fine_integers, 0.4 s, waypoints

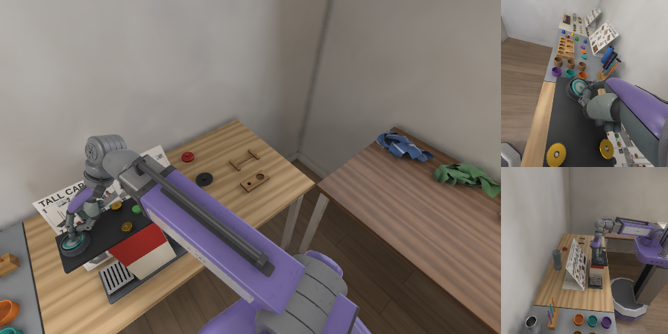R 497 300 308, -29 1 -96, 35 93 -9, 0, tips 33 78 94, 28 110 116, 6 29 74, -8 26 69, -19 29 65. Base. Camera 21 129 894, 55 -36 -75, -55 -84 0
49677,30041,30822,-5225,-27999,602,0,3265,7774,9433,2833,11049,11561,572,2884,7425,-810,2605,6866,-1937,2889,6461,0,0,0

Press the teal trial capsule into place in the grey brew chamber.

48807,31378,30808,-5262,-28000,674,0,3282,7843,9420,2912,11065,11565,568,2882,7410,-837,2596,6891,-1861,2904,6451,3,6,-1
